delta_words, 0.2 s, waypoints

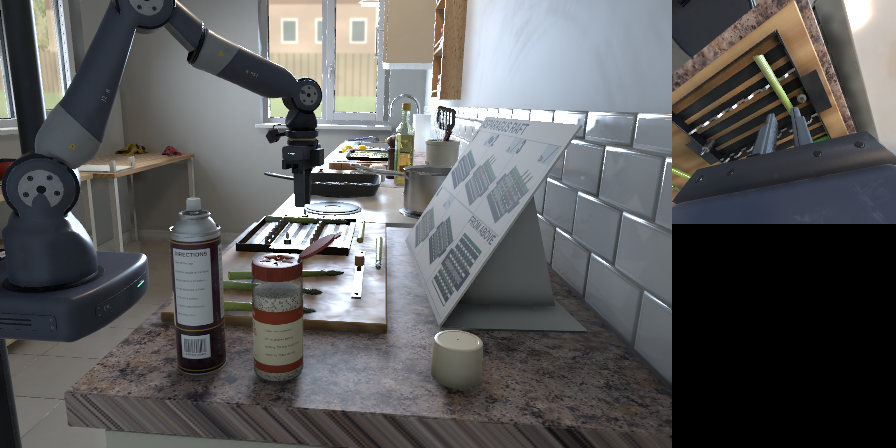R -70 206 1078, 1 100 0, 32 0 95, 22. Base. Camera 285, 0 23 97, 100 -1 0

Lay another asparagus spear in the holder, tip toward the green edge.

R right 39 near 16 cw 23 B500500500
